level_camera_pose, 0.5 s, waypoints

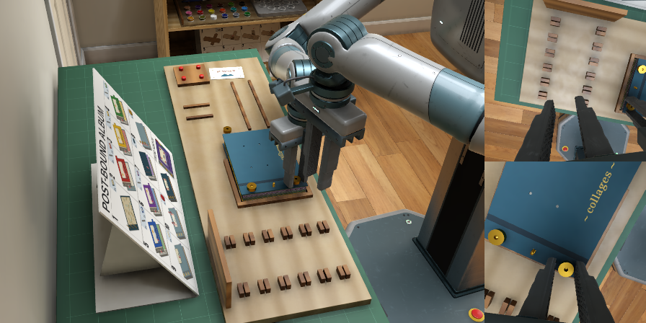R 142 859 923, 0 100 0, 87 0 50, 27. L 150 679 737, 0 100 0, -54 0 84, 29. Base. Camera 924, 2 66 75, 100 -3 0
R535715481500600500587500550027 L538670434500600500446500584029 B500500500

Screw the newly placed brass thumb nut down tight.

R536715481500600500516500599027
